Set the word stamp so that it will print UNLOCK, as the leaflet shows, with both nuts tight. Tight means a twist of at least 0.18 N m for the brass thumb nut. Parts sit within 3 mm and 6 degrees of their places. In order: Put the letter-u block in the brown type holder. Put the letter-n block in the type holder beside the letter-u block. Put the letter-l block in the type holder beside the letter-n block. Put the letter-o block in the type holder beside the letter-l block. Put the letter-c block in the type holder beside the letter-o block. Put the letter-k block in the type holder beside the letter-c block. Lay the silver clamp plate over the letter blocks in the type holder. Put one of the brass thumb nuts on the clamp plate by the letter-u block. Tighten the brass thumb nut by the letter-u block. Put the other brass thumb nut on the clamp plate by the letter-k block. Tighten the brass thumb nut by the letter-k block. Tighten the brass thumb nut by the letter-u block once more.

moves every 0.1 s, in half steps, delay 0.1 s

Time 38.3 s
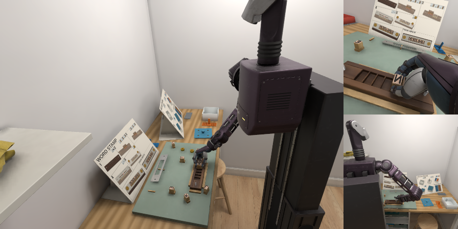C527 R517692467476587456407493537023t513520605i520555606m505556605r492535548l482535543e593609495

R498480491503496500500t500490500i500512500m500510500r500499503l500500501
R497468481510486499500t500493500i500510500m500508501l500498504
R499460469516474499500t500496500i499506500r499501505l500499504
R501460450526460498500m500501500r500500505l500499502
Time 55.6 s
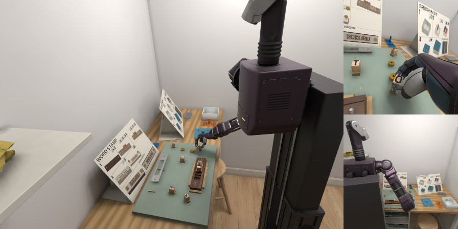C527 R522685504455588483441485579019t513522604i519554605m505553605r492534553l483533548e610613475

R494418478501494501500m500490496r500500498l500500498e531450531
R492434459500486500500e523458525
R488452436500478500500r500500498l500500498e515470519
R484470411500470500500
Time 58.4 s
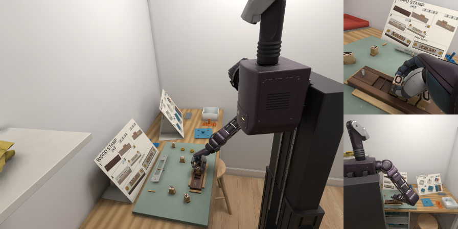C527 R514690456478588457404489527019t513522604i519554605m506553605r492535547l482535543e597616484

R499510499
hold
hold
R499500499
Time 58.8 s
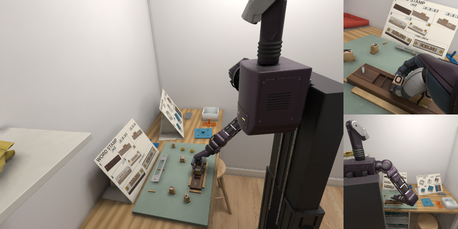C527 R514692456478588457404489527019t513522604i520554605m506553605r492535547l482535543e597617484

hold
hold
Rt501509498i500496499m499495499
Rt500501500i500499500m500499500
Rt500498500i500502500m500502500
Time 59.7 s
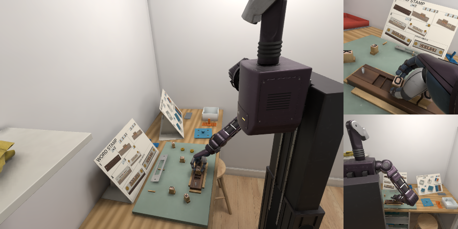C527 R514690456478588457404489527037t513513605i520563606m506563606r492535548l482534544e598616485

R495450510499506499500t499500500l500499503
R489442526499512499500r500500502l500500502
R484444542499520499500r500500502l500501503e510472523
R474458567499530499500
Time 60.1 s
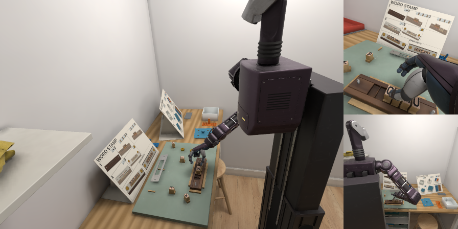C527 R512679462476588458407490534040t512513605i520566605m505566605r492534552l482533547e600610489

R468474586497538497500l500500501
R461488603497546497500r500500502l500500501
R456496610497550497500
R456500613497552497500r500500502l501499502
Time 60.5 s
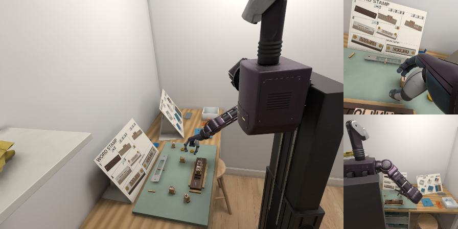C527 R505676482466587465421493561040t512513605i520566605m505566605r492534554l482534549e599611490

R458502614497552497500
R456502615497552497500e456526499
R456502615496552498500
R458502611496550498500
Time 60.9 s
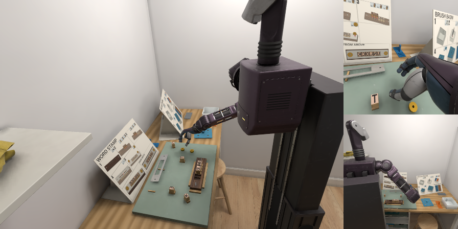C527 R496676506456587476448497585040t512513605i520566605m505566605r492534555l483533551e591616489

R460506604496548498500
R465516589499542499500
R473528568499532499500
R482534546500522500500
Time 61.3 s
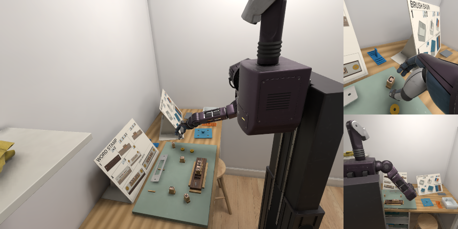C527 R489679526452587487474500597040t512513605i520566605m505566605r492534555l483533551e578621488

R489536526500514500500
R495532510
R497522503
R499512499500502500500
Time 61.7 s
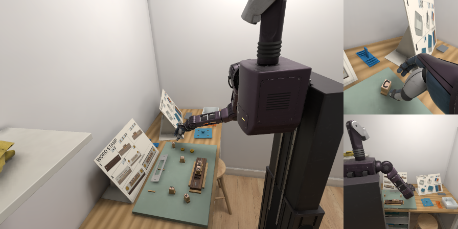C527 R488685530451587490480500598040t512513605i520566605m505566605r492534555l483533551e572624485

hold
hold
R500498500
hold
R496504498
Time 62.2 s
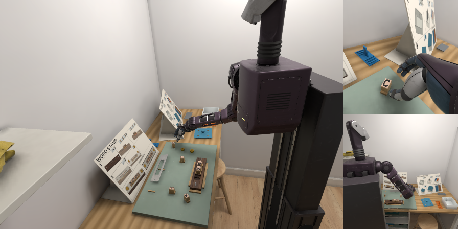C527 R488686530451587490481500598040t512513605i520566605m505566605r492534555l483533551e572624485

R487516495501498499500
R478528493501496499500
R472538493
R475538493500498500500
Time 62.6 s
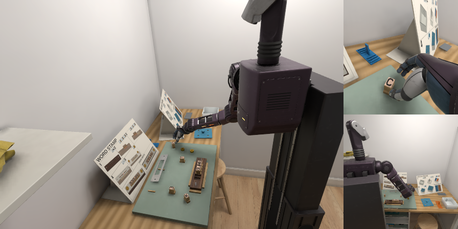C527 R484691529452587490479500598040t512513605i520566605m505566605r492534555l483533551e565625483

R480530493
R487516495
R494506497
hold
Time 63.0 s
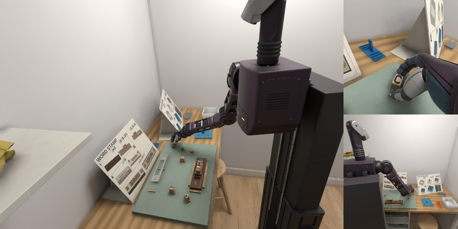C527 R481696529452587489479500598040t512513605i520566605m505566605r492534555l483533551e560626482

hold
hold
hold
R503500497
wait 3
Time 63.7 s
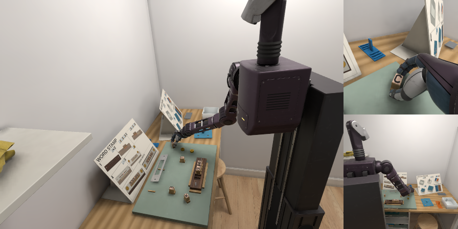C527 R481696529452587489479500598040t512513605i520566605m505566605r492534555l483533551e560626482

Rt500505500i500495500m500495500
hold
R501498499t500505500i500495500
Rt500505500i500495500m500496500
Rt500505500i500495500m500496500
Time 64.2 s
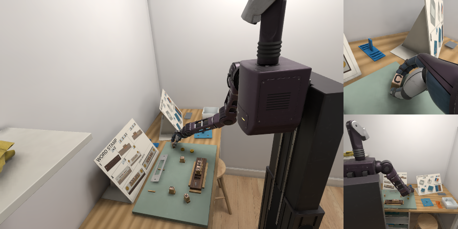C527 R482696529452587489479500598030t512518605i520560605m505561605r492534555l483533551e560626482

Rt500505500i500494500m500496501
R499498499500498500500t500505500i500494500m500496501
Rt500503500i500496500m500495500
R500490497t500500499i500500499m500494500
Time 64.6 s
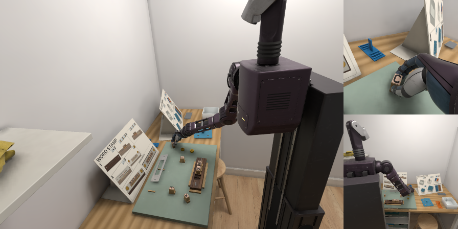C527 R481696529452587489478500598022t512522605i520555606m505557606r492534555l483533551e560626482

R500478497t501506499i500496499m500497499l500500499e515494511
R500460497t502514496i499493498m500496498r500500498l500500498e526488520
R502444496501498501500t502521494i499490498m499494497
R503432492501490501500t502521493i498490497m499492496r500500497l500500498
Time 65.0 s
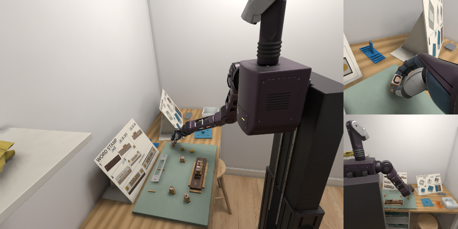C527 R482690529452587489478500598020t513522605i520554606m506555606r492534555l482533549e566624485

R504430486500478500500t502520494l501500498
R508440476500462500500t502519494i498489496r499500498
R510458467500448500500r499500498l501500498
R512478457499432499500r500500498l500500498
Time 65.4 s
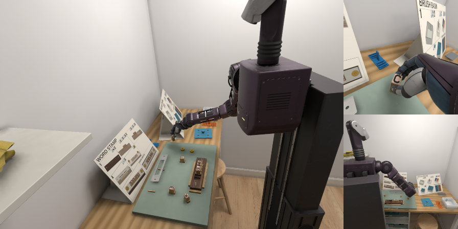C527 R483677525454587481460499592019t512523605i520554605m505555605r492534552l483533547e575615496

R514492453497424500500
R516496458497432500500i499490497r500500498l500500498
R514496468500446500500
R511496474500454500500
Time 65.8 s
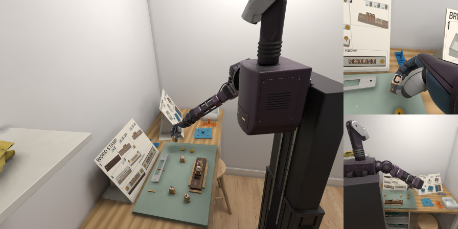C527 R486676515469587461423500563019t512523605i520554605m505555605r492534550l482533545e569595512

R513496472500450500500r500501498l500501499e429436529
R514494471500444500500e441456516
R518498460500436500500e450478505
R518498454500428500500e452492498
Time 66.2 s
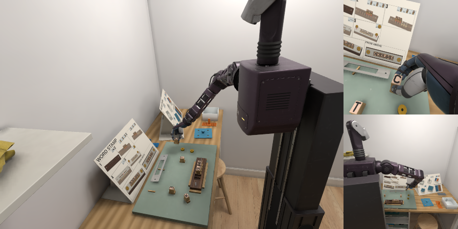C527 R489675509484587453405500531019t512523604i520554605m505555605r492534548l482534544e557586516

R518498448499420499500e454504491
R517498444500416497500
R515498443500416497500
R514498441500416500500
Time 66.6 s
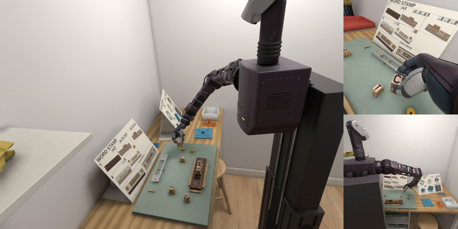C527 R493675499512587452403500477019t512523604i520554605m505555605r492534548l482534544e548587514

R515500443500416500500
R517500441500416500500
R516498440500416500500
R516496437500416500500
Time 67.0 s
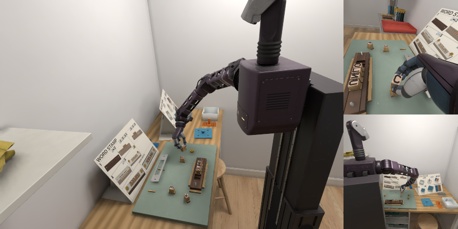C527 R498676488536587466432500427019t512523604i520554605m505555605r492534548l482534544e537591509

R517498439500416500500
R517498439500416500500
R517498439500416500500
R519498437500416500500
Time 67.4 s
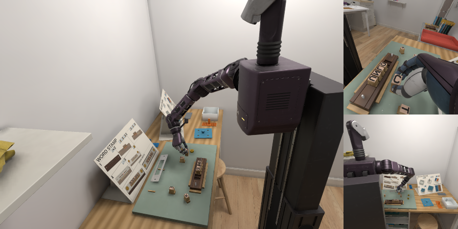C527 R502676477549587492483500401019t512523604i520554605m505555605r492534548l482534544e527592502

R520498436500416500500e436496456
R523498436500416500500e422482447
R523496439501418499500e426482443
R523498442501418499500e441492441
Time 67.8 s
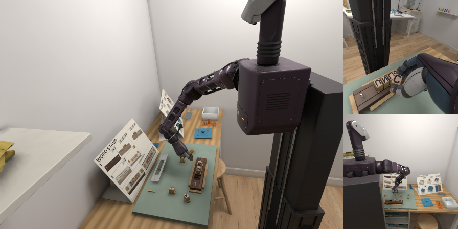C527 R506676465545587521541500409019t512523604i520554605m505555605r492534548l482534544e513590493

R526498439499418499500e444498432
R525502442499422499500e446496425
R522508447500430500500t501519494i498489496m500493497r499501499l500501499e454500426
R519520458500442500500
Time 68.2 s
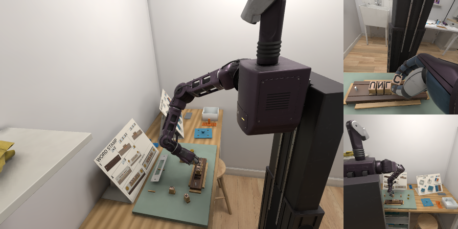C527 R510676455528586542584500445019t512523604i520554605m505555605r492534548l482534544e502590478

R517530468500456500500
R511538479500472500500
R506542489500484500500
R503534494
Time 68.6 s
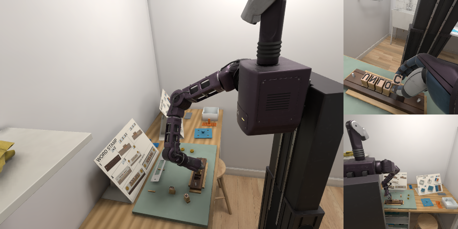C527 R512683449515586548596500471019t511523604i520554605m505555605r491535547l482535543e501596468

R502524496
R502512496t504519494r500501500
R502504496499498501500
hold
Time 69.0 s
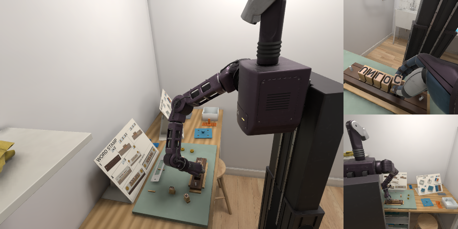C527 R513687449514586548596500472019t511523604i520554605m505555605r491536547l482535543e501598466

hold
hold
R503502503501508501500
R503506506501512504500
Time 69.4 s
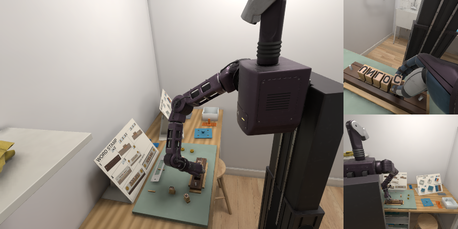C527 R513687449514587548596500472019t512523604i520554605m505555605r491536547l482535543e501598466

R504512504501510504500
R503514500
R503514497
R500512497
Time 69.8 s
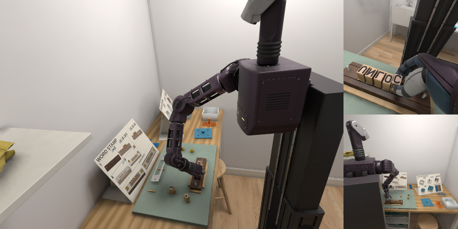C527 R513690450515587548594502467019t512523604i520554605m505555605r491536547l482535543e503600467

R500512497
R501510499
hold
hold
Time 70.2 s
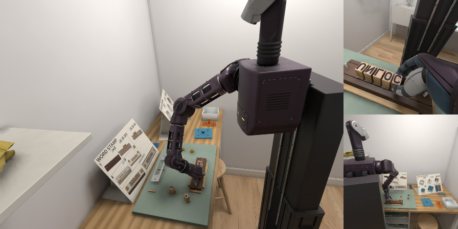C527 R513692450515587548595502467019t512523604i520554605m505555605r491536547l482535543e503601466

hold
Rt501510498i499494499m500496499
Rt499500500i500499500m500499500
Rt500498500i500502500m500502500
Rt500496500i500504500m500504500
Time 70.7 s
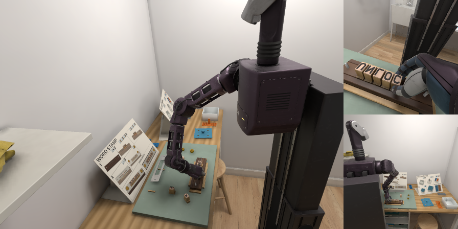C527 R513692450515587548595502467022t511521605i520555606m505556605r491536547l482535543e503601466

R500492497t501491500i500511500m500511500r500500501l500500501
R497484494500502500500t501491500m500509500r500499504l501498502
R491476484496510498500t501494500m500506500r500499503l500498504
R482472471493520498500t501498500r500498505l500499503
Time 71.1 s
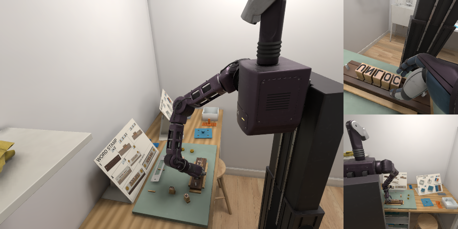C527 R512689448516587546594501465040t512513605i520565606m505565605r491535550l482533545e502600467

R470472452490534498500r500500503l500500502
R458476436485546498500t500501500r500501503l500501503
R449486422482554498500r500500502
R443494414479560500500r500500502l500500501
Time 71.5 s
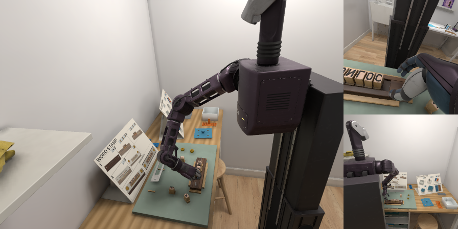C527 R504685436529591531579495439040t513513605i520566606m505566605r491535554l482534548e502599467

R446500414480560502500l500500501
R451502423481554503500r500500501
R461504436484544503500r500499501l501500501
R471506450487534504500
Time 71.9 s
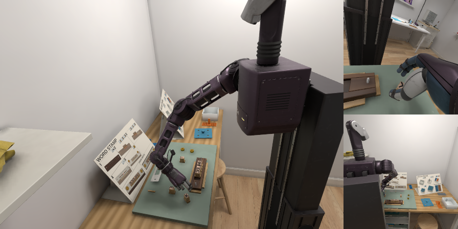C527 R494685420535593507552487415040t512513605i520566606m505566605r491534555l481534549e504603463

R482506465491524502500
R488502478494514503500l500499501
R495502488497506503500
hold
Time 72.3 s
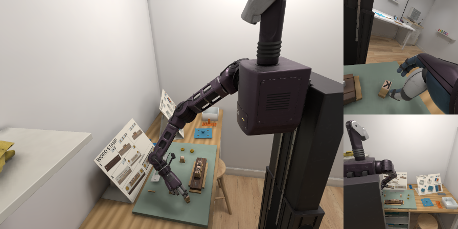C527 R491686415534594498541483411040t512513605i520566606m505566605r492534556l482533550e505605461

hold
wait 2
R507510502
R511522503
R517534506
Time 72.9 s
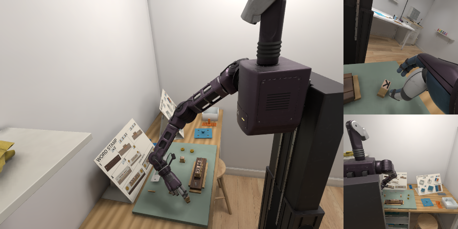C527 R492687415534594498541483411040t512513605i520566606m505566605r492534556l482533550e505607461

R518540508
R517536506
R511524503501502501500
R504512502
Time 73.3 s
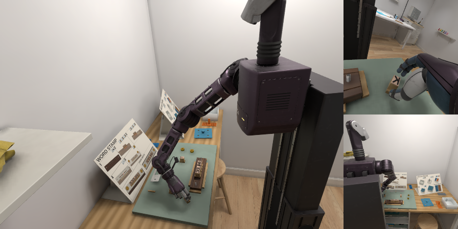C527 R495694417534594498541483411040t512513605i520566606m505566605r492534556l482533550e508611457

hold
hold
hold
Rt500505500i500494500m500495500
hold
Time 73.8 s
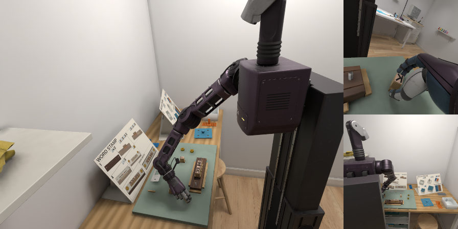C527 R495696417533594498541484410038t512514605i520565606m505565605r492534556l482533550e509611457

R501500499500498500500t500505500m500495500
Rt500505500i500494500m500495500
Rt500505500i500494500m500495500
Rt500505500i500494500m500495500
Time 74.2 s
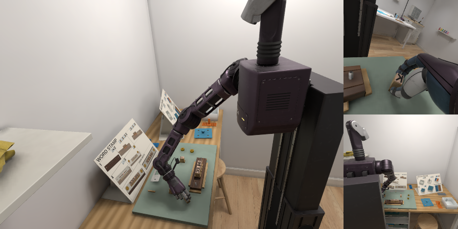C527 R495696417534594498541484411025t513520605i520557606m505558605r492534556l482533550e509611457

Rt500505500i500494500m500495500
R501498499t500501500i500498500m500499500
R501490499t501508498i499496499m500497499r500500499l501500499
R501482499500504500500t501515495i499493497m500494497r500500497l501500498
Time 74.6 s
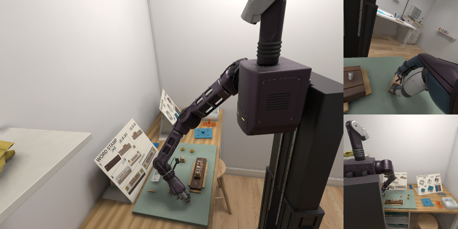C527 R495695417533594498542484411022t512521605i520555606m505556606r492534555l482533550e508611458

R504470504500512500500t502520493i499491496m500492496
R507462510500524500500l501500498
R512458519500540500500t502519494i499490497m499491497r500500498l501500498
R516460523500556500500r500500498
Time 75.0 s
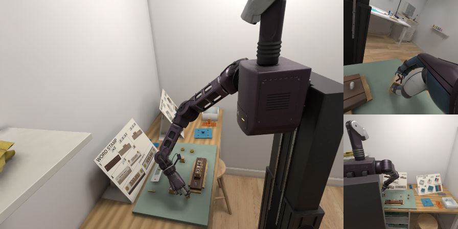C527 R496688419533594493526484405019t513523604i520554605m506555605r492533553l483533548e509605473

R520470528500570500500r500500498l500500498
R524482532499578499500
R525494534497580500500r500500498l500500498
R524498535499582501500
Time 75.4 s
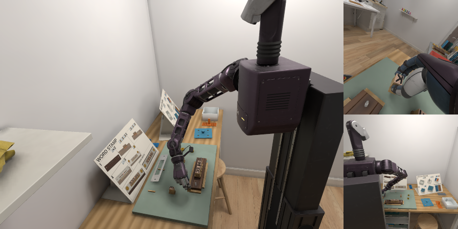C527 R500684425525594478476484404019t513523604i521554605m505555605r492533551l482533546e522601493

R524500535500582500500
R524500532500580500500i498490497r500501498l500501499
R525502531500580500500
R525502534500582500500
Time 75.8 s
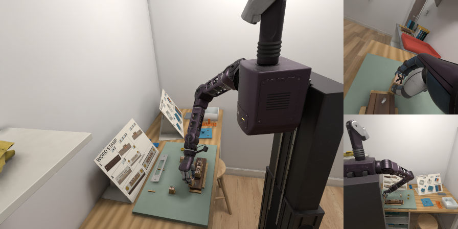C527 R504684432509594468428484433019t513523604i520554605m505555605r492534549l482533544e539601504

R525502534501582501500
R524502532501582501500r500501499l500501499
R524504529501582501500e571526495
R523508528500580500500e556528484
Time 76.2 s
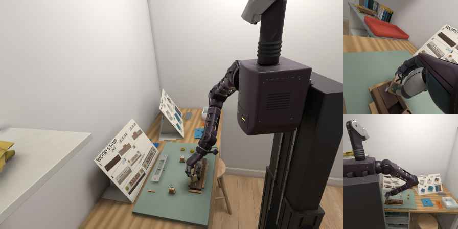C527 R508684439490594468403484483019t513523604i520554605m505555605r492535548l482534543e557605505

R520510525501572501500e545532478
R517514522501560501500
R512514513501544501500r499501499
R508512506500530500500
